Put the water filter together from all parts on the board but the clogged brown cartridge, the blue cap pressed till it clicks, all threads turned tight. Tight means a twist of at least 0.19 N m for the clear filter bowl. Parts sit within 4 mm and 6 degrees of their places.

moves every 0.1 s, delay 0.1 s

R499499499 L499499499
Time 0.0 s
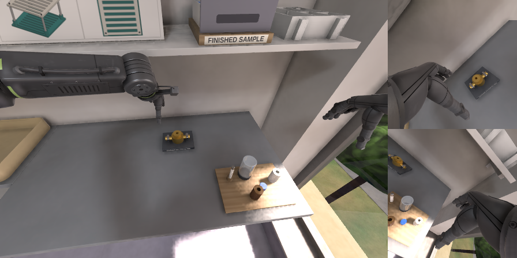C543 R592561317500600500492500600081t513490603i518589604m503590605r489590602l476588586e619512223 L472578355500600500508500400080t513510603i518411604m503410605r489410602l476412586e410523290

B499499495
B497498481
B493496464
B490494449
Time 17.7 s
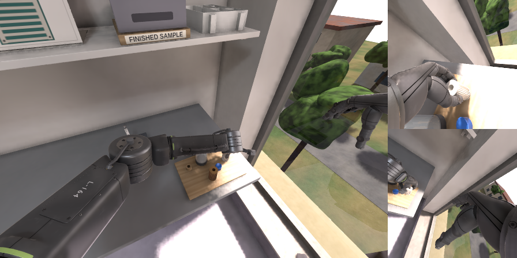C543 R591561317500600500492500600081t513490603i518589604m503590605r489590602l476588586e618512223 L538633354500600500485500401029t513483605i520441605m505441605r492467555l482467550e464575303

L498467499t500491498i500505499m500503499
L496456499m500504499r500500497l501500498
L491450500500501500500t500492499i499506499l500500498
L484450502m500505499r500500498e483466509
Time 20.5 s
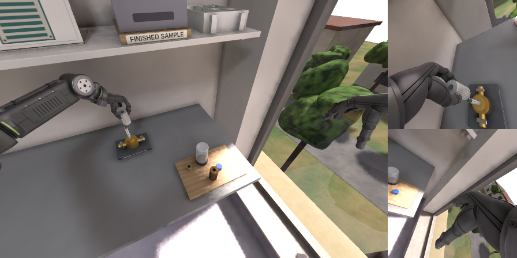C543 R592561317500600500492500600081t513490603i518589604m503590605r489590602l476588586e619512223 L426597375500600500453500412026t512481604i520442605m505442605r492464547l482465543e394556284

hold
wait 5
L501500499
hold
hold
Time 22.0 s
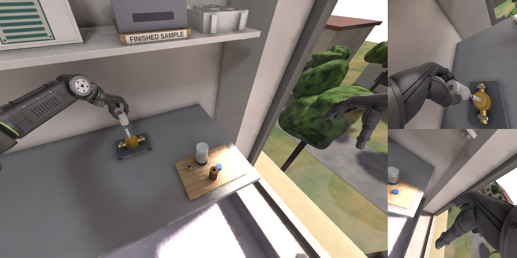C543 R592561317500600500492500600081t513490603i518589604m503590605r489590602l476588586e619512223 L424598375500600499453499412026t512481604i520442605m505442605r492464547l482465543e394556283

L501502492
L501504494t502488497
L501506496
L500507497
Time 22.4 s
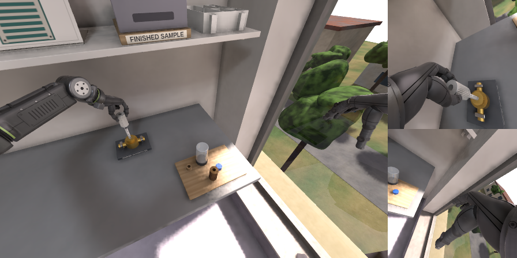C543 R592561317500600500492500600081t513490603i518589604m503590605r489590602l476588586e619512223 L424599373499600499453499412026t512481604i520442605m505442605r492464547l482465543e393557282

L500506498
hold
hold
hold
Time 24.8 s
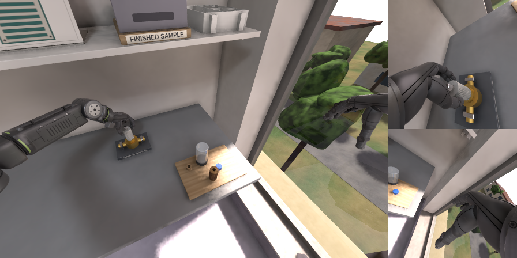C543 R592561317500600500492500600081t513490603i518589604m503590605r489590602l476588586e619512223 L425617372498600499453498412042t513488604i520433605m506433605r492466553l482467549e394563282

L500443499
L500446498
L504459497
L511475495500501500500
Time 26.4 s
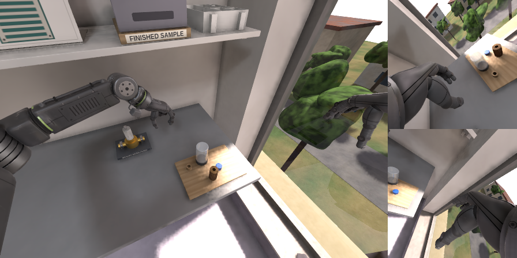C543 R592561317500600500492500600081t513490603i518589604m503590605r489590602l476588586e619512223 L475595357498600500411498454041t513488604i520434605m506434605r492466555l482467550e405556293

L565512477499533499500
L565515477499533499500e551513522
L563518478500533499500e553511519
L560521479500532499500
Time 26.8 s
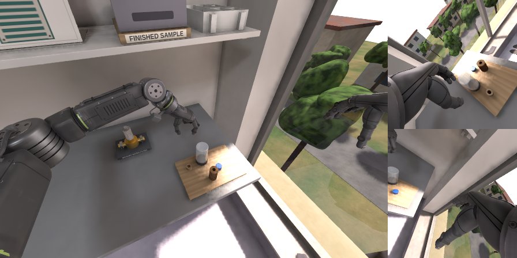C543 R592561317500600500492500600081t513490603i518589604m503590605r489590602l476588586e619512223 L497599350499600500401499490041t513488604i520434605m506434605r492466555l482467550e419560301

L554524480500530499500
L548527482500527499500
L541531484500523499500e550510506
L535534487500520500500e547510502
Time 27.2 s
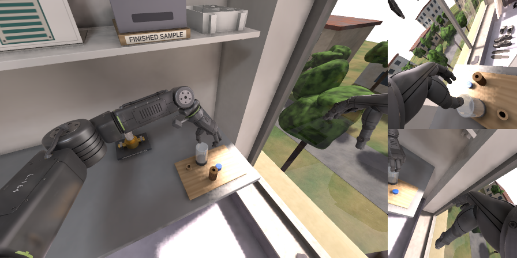C543 R592561317500600500492500600081t513490603i518589604m503590605r489590602l476588586e618512223 L516607344500600500403500525041t513488604i520434605m506434605r492466555l482467550e437565306

L527536490500516500500e539511498
L521539492500512499500e534516496
L513536494501508499500e525512497
L507528496e515508497
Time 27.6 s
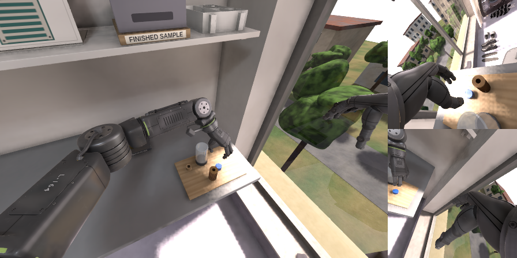C543 R592561317500600500492500600081t513490603i518589604m503590605r489590602l476588586e618512223 L526619341500600499410500544041t513488604i520434605m506434605r492466555l482467550e451569306

L502518498501502500500e509504498
L500510498
L499505499
hold
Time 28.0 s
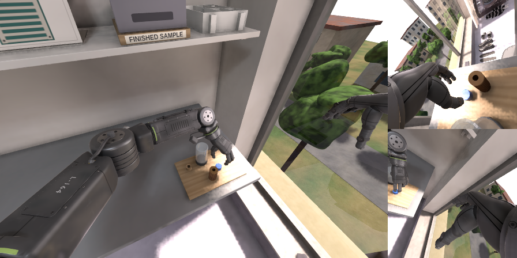C543 R592561317500600500492500600081t513490603i518589604m503590605r489590602l476588586e618512223 L528627340500600500412500548041t513488604i520434605m506434605r492466555l482467550e455571305

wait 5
L498499499
hold
hold
hold
L499510500
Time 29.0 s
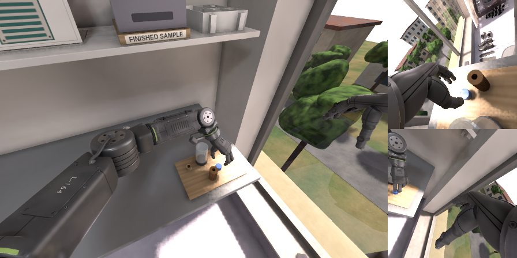C543 R592561317500600500492500600081t513490603i518589604m503590605r489590602l476588586e618512223 L528628340500600500412500548041t513488604i520434605m506434605r492466555l482467550e455571305

L499521501t500497500i500503500m500503500
L499530501t500495500i500505500m500505500
L499531500i500505500m500505500
L499524499t500496500i500505500m500505500
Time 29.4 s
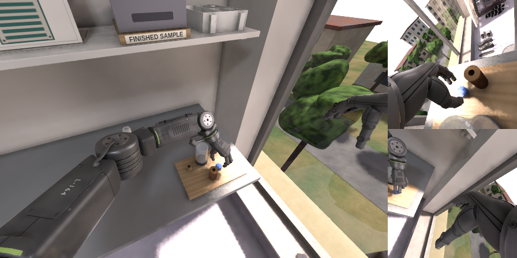C543 R592561317500600500492500600081t513490603i518589604m503590605r489590602l476588586e618512223 L528633341500600500412500548037t513485604i520436605m506436605r492466555l482467550e457575304

L499516499t500496500i500505500m500505500
Lt500496500i500505500m500505500
Lt499496500i500505500m500505500
Lt499496500i500505500m500505500
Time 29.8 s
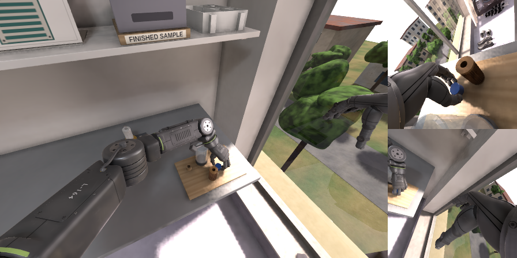C543 R592561317500600500492500600081t513490603i518589604m503590605r489590602l476588586e618512223 L528640341500600500412500548026t513481605i520442605m505442605r492466555l482467550e460578303

Lt500501500i500505500m500505500
Lt501492498i499503499m500503499
Lt502482495i499506498m499506497r500500498l500500498
L499493499t503474492i498508497m499508496
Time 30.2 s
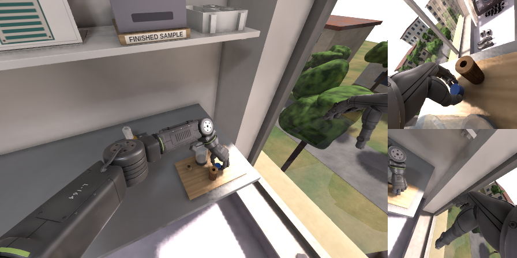C543 R592561317500600500492500600081t513490603i518589604m503590605r489590602l476588586e618512223 L528640341500600500412500548022t513481605i520446606m506446606r492466555l482467550e460578303

L499481498t502477493i498510497r500500497l501500498
L499465498t502478493i498512496m500511496l501500498e489481507
L498450499r500500498e486473509
L495444500500498500500r500500498l500500498e482470509
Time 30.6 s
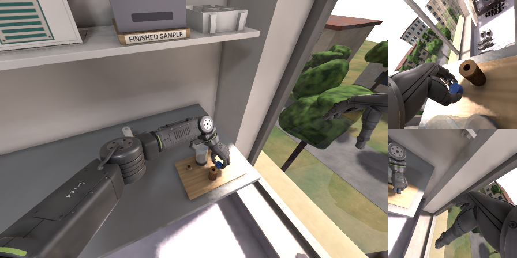C543 R592561317500600500492500600081t513490603i518589604m503590605r489590602l476588586e618512223 L528635341500600500412500548019t513477604i520445605m505445605r492466552l483467547e458576304

L491445501500496500500e480472508
L484451503500493500500r500500498l500500498e476475507
L478457506499490500500e472478504
L470462509499487500500r499499498l500499498e465479501
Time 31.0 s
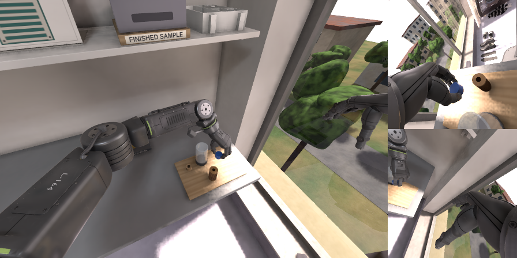C543 R592561317500600500492500600081t513490603i518589604m503590605r489590602l476588586e618512223 L526618342500600501410499545019t513478604i520445605m505446605r492466550l482467545e450566307

L463466511500483499500
L455471514500480500500
L447475516500476500500
L441478519500474500500r500499499l500499499
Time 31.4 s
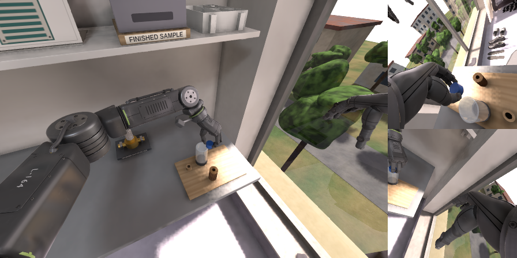C543 R592561317500600500492500600081t513490603i518589604m503590605r489590602l476588586e618512223 L515606345500600501404500528019t513478604i520445605m505446605r491466548l482466543e437560306

L436482520500472500500e448486485
L434486522500471500500e451488482
L432490522500471500500e453490479
L432494522500471500500e458492479
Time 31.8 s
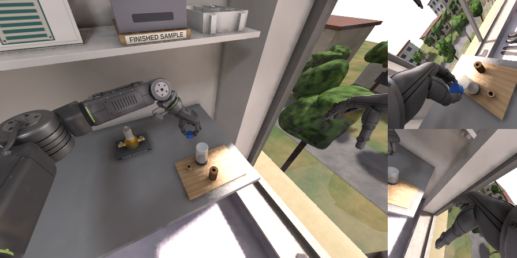C543 R592561317500600500492500600081t513490603i518589604m503590605r489590602l476588586e619513223 L495600352500600501400500497019t513478604i520445605m505446605r492465547l482465543e419556301

L432497522500471500500e462494478
L432499522500472500500e466495479
L431501522500473500500e471497480
L431502522500474500500e475498481
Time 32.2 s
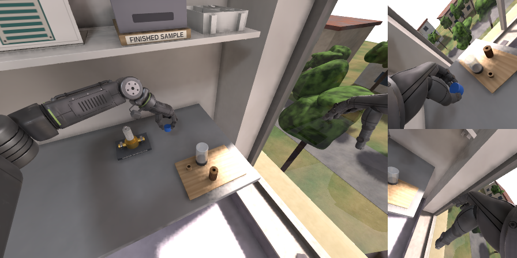C543 R592561317500600500492500600081t513490603i518589604m503590605r489590602l476588586e619513223 L472599360500600500407500464019t513478604i520445605m505446605r492465547l482465543e406553294

L432504522500475500500
L432507522500476500500
L433509522500477501500
L435510521500480501500
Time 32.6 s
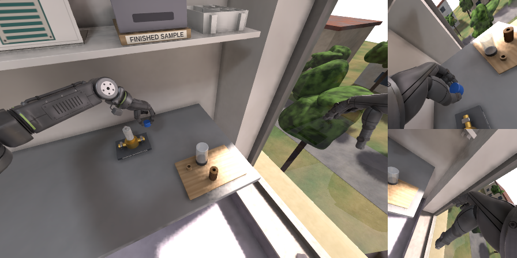C543 R592561317500600500492500600081t513490603i518589604m503590605r489590602l476588586e619513223 L450600367500600500421500438019t513478604i520445605m505446605r492465547l482465543e398553288

L440511519500484501500
L452510515501489501500e499505499
L466508510501493500500e501503502
L479505506
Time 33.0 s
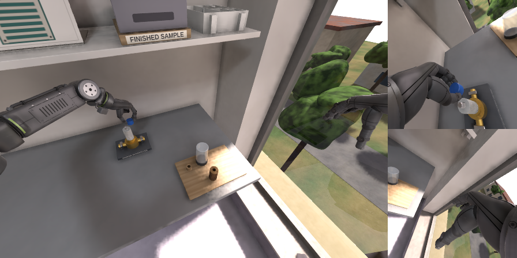C543 R592561317500600500492500600081t513490603i518589604m503590605r489590602l476588586e619512223 L430604374500600499435500424019t513478604i520445605m505446605r492465547l482465543e396555286

L489503503
L495501501
L498500500
hold
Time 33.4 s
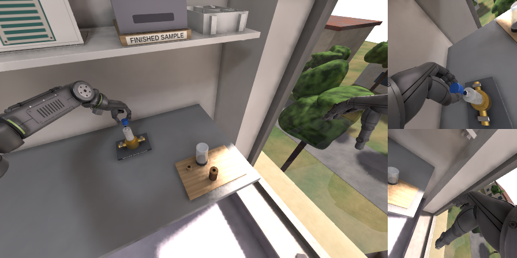C543 R592562317500600500492500600081t513490603i518589604m503590605r489590602l476588586e619513223 L424606376500600500437500422019t513478604i520445605m505446605r492465547l482465543e396556286

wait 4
L501499499
hold
hold
hold
L500499498t501478492r500499499
L500500496
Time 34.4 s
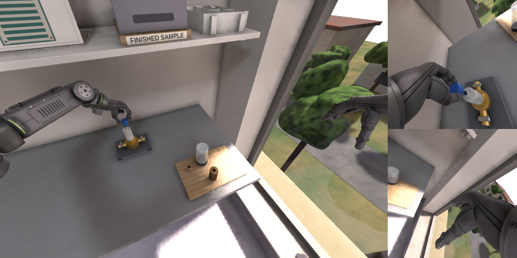C543 R592562317500600500492500600081t513490603i518589604m503590605r489590602l476588586e619513223 L424606376500600500437500422019t513478604i520445605m505446605r492465547l482465543e397556286

L500500494
L500501492500500499500
L500501492
L500502492500500498500
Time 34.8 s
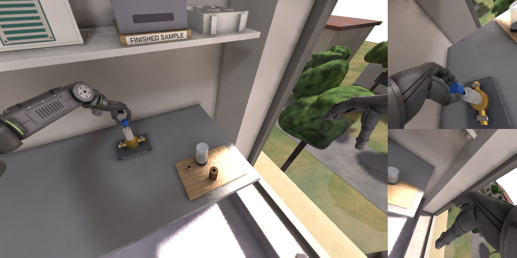C543 R592562317500600500492500600081t513490603i518589604m503590605r489590602l476588586e619513223 L424606375500600500437500422019t512477604i520445605m505446605r492464547l482465542e395556285

L500503493500500498500
L499505495
L499506497
L500507498500500499500
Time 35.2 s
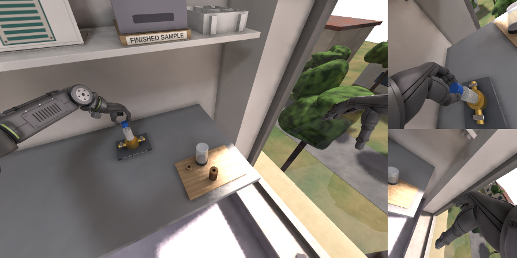C543 R592562317500600500492500600081t513490603i518589604m503590605r489590602l476588586e619513223 L424607373502600500437502422019t512477604i520445605m505446605r492464547l482465542e394557283

L500507498
L500507499
L500506499
L500506499
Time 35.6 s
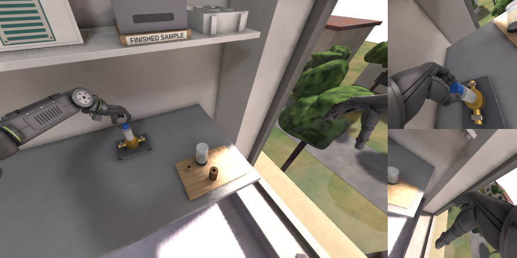C543 R592562317500600500492500600081t513490603i518589604m503590605r489590602l476588586e619513223 L424610372503600500438502422019t512477604i520445605m505446605r492464547l482465542e394559283

hold
hold
L500501499
hold
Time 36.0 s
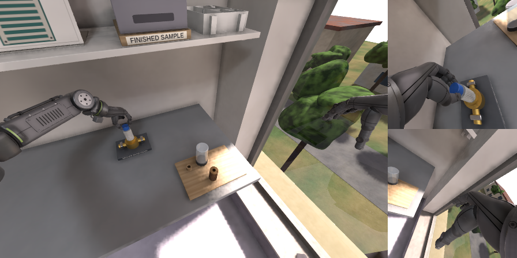C543 R592562317500600500492500600081t513490603i518589604m503590605r489590602l476588586e619513223 L424611372503600500437502422019t512477604i520445605m505446605r492464547l482465542e394559283

hold
L500503499t503479493m499511495
L500506499t504473489i498515495m499514493
L500509498t504471489i498516495m499515493
L499512498t504471488i498516494
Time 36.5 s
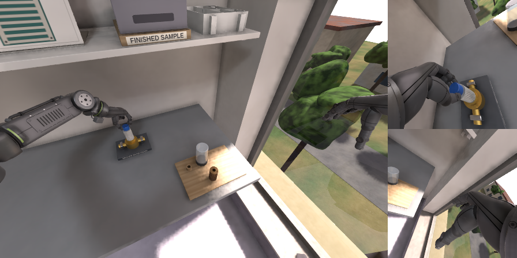C543 R592562317500600500492500600081t513490603i518589604m503590605r489590602l476588586e619513223 L424612373503600500437502422019t512477604i520445605m504446605r492464547l482465542e394560283

L499513499
L498514500
L498514500
L498513499
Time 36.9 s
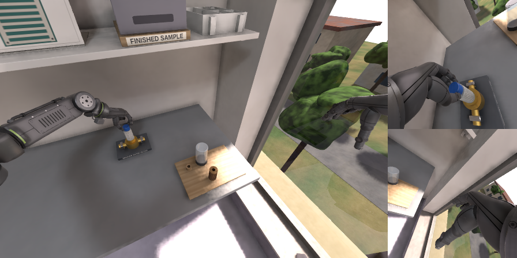C543 R592562318500600500492500600081t513490603i518589604m503590605r489590602l476588586e619513225 L424613374503600501438503422018t512477604i521446605m504447604r492464547l482465542e394561285

L498508499
L498502499t503478492i497512497m501510496
L498501499t501492498i499504499m500503499
L498501500t500501500i500499500m500499500
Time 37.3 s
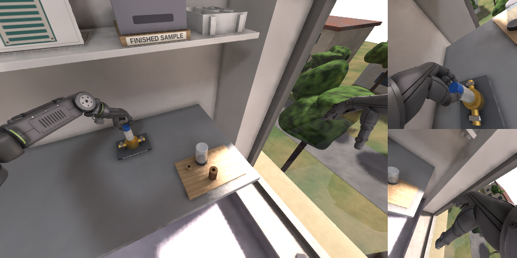C543 R592562318500600500492500600081t513490603i518589604m503590605r489590602l476588586e619513225 L424613373503600501438502422018t512477604i521445605m504447604r492464547l482465542e394561284

L499501499t500501500
Lt500501500i500498500m500498500
Lt500502500i500498500m500498500
Lt500505500i500494500m500494500r500501501l500500501
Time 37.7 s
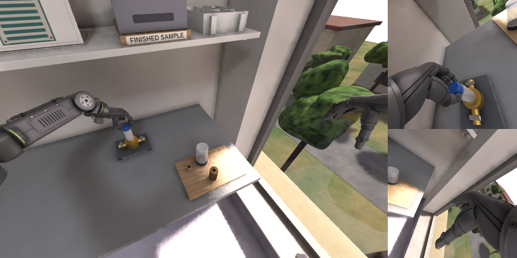C543 R592562317500600500492500600081t513490603i518589604m503590605r489590602l476588586e619513223 L424613372503600500437502422022t512479604i521443605m504445604r492464547l482465542e394560283

Lt500508500i500492500m501492500l500501501
Lt500506500i499494500m501492500r500500504l500501503
Lr500501503l501502505
Lr500501506
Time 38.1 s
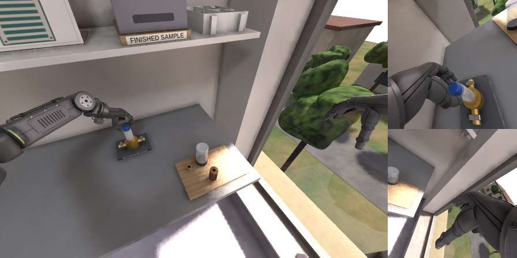C543 R592562317500600500492500600081t513490603i518589604m503590605r489590602l476588586e619513223 L424613372503600500437502422036t512485604i521436605m504437605r492465548l482466544e394560283

L501493499t501504500i499495500m501495500l500500503
L503483498t501510500i500490500m501490500r500501504l500500502
L511475496t500514500i500486500m501486500r500500502e498484500
L521472493i500489500m500489501l500500501e498483499
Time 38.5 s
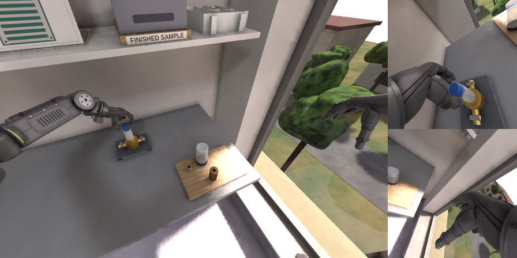C543 R592562317500600500492500600081t513490603i518589604m503590605r489590602l476588586e619513223 L425611372503600500438502422046t513490604i520431605m505431605r492466554l482467548e394560283

L535475489500500501500t500507500r500500501l500500501e499483500
L549482485e502486502
L559490482500500501500e505489505
L564498480e509491509
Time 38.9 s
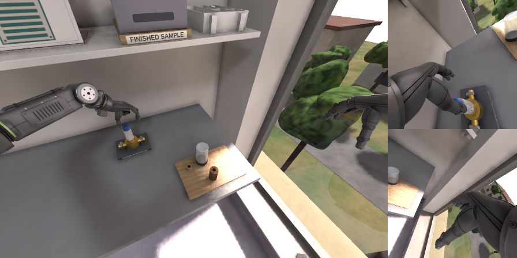C543 R592561317500600500492500600081t513490603i518589604m503590605r489590602l476588586e619512223 L435603370502600500438502422068t512501604i520420605m505420606r492466555l482467550e393553283

L566504480e514493514
L567508480500500500500
L567510480500500500500
L567512479
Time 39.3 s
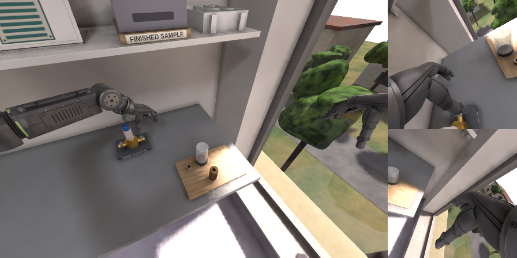C543 R592561317500600500492500600081t513490603i518589604m503590605r489590602l476588586e619512223 L456603364501600500438501422069t513501604i520420605m505420606r492466556l482467550e397550287

L567513479500500500500
L567514479e535501525
L567514480500500500500
L566512480500500500500
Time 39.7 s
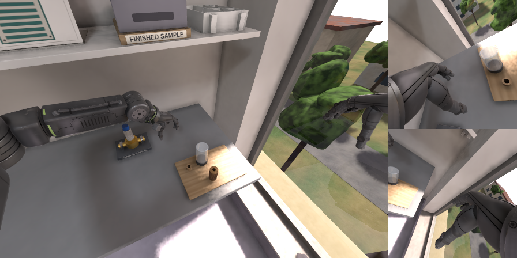C543 R592561317500600500492500600081t513490603i518589604m503590605r489590602l476588586e619512223 L479607358500600500438500422069t513501604i520420605m505420606r492466556l482467550e406551294

L563511481
L558509482
L547506485
L534503488e527501511
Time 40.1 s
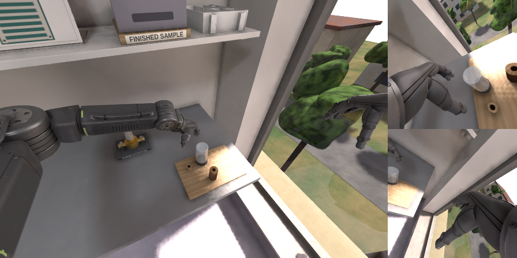C543 R592561317500600500492500600081t513490603i518589604m503590605r489590602l476588586e619512223 L500611352500600500438500422069t513501604i520420605m505420606r492466556l482467550e419552301

L520501492e517499506
L510500495
L504499497
L501499499
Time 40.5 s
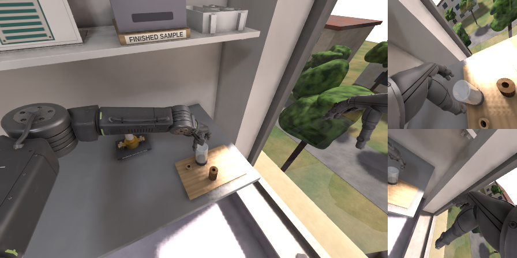C543 R592561317500600500492500600081t513490603i518589604m503590605r489590602l476588586e618512223 L509612350500600500438500422069t513501604i520420605m505420606r492466556l482467550e426553304

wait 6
L498500499
hold
hold
hold
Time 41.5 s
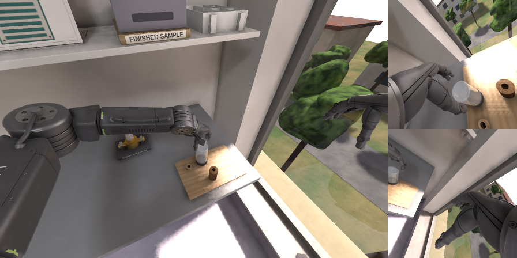C543 R592561317500600500492500600081t513490603i518589604m503590605r489590602l476588586e619512223 L510612350500600500438500422069t513501604i520420605m505420606r492466556l482467550e426553304

L499509499
L499518500t500496500i500503500m500502500
L499525500t500493500i500505500m500504500
L499526500i500505500m500504500
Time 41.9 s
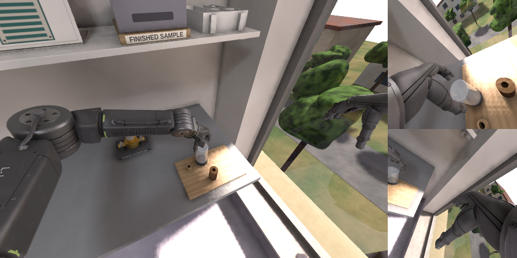C543 R592561317500600500492500600081t513490603i518589604m503590605r489590602l476588586e619512223 L510616350500600500438500422066t513500604i520422605m505421606r492466556l482467550e426554304

L499520500t500494500i500505500m500505500
L499512499t500494500i500505500m500505500
Lt500494500i500505500m500505500
L499502499t500495500i500505500m500505500
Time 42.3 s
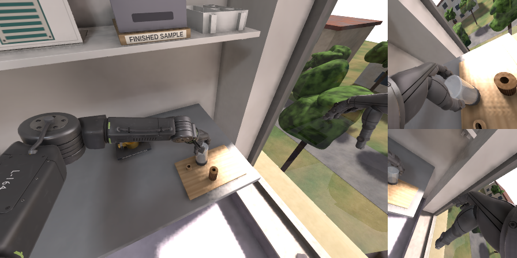C543 R592561317500600500492500600081t513490603i518589604m503590605r489590602l476588586e619512223 L509622350500600500438500422052t513492604i520428605m505427606r492466556l482467550e427559304

Lt500495500i500505500m500505500
L499500499t500500501i500499500m500505499
Lt500496500i500502500m500502499
Lt501486499i499506500m500505499r500500498l501500499
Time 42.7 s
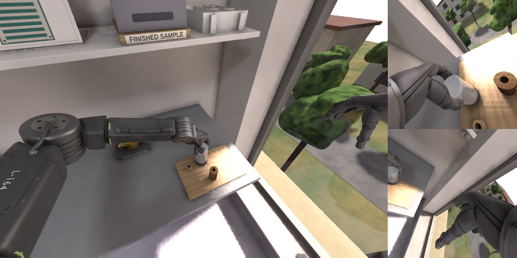C543 R592561317500600500492500600081t513490603i518589604m503590605r489590602l476588586e619512223 L509623350500600500438500422048t513492605i520430605m505431605r492466556l482467550e427559304

L498494499t501477496i499511499m500508498l501500498
L496484499501499500500t502476496i499511499m500511498r500500497
L489473501501495500500t502477495i499513498m500512497l500500498
L478465503502490499500r500500498l500500498e482480495
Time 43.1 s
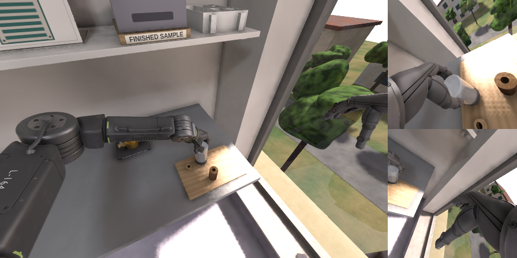C543 R592561317500600500492500600081t513490603i518589604m503590605r489590602l476588586e619512223 L509620350500600500438500421045t513488605i520430605m505431605r492466553l483467548e426558304

L464461506503485498500r500500498e472477490
L453461509504480498500t501477495m500511498r500500498l501500498
L444463510505477497500
L439465512505475498500i499512499r500500498l500500498
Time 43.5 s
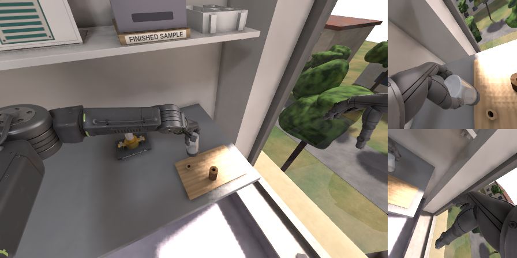C543 R592561317500600500492500600081t513490603i518589604m503590605r489590602l476588586e619512223 L497608353502600504453504412045t513489604i520431605m505432605r492467551l483467546e418552301

L437468512506474498500
L436470512506474499500e467488478
L435473512506474499500r500499498l500499499e470490478
L434474513506474499500e473489478
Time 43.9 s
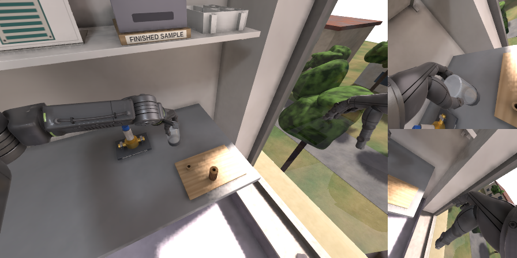C543 R592561317500600500492500600081t513490603i518589604m503590605r489590602l476588586e619513223 L477598357502599511481511402045t513488604i520431605m505431605r492467549l482467544e406548294

L434477513506474500500
L433478513506475500500
L433480513506476501500r499499499l500499499
L432482513505477501500
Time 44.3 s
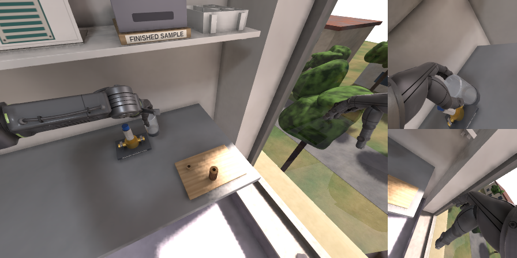C543 R592561317500600500492500600081t513490603i518589604m503590605r489590602l476588586e619512223 L455590361499598518510518402045t513488604i520431605m505431605r492466548l482466544e397545286

L435486513504479502500e484498483
L439490512504483502500e487497485
L450494509503488502500
L464497506502492501500
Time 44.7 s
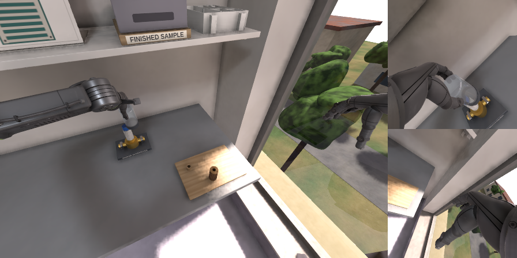C543 R592561317500600500492500600081t513490603i518589604m503590605r489590602l476588586e619513223 L434586366493597521531523408045t513488604i520431605m505431605r491465547l482465543e392545280

L478498504
L488499502
hold
hold
